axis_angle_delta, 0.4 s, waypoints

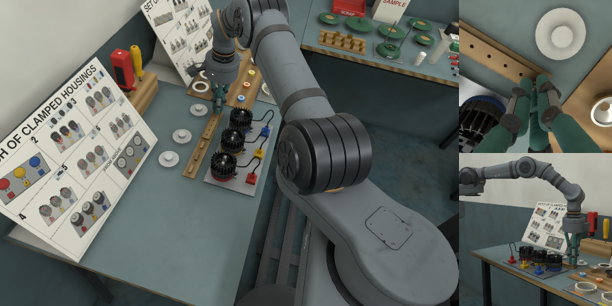R 450 -507 832, 0 0 -100, 97 -26 0, 8. Base. Camera 272 210 1521, 10 -62 -78, -96 -28 10

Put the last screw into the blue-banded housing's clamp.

position: -0.8 0.4 6.6; rotation: 0.01 0.01 -1.00 4.5; gripper: 0.5
base: 0.0 0.0 0.0
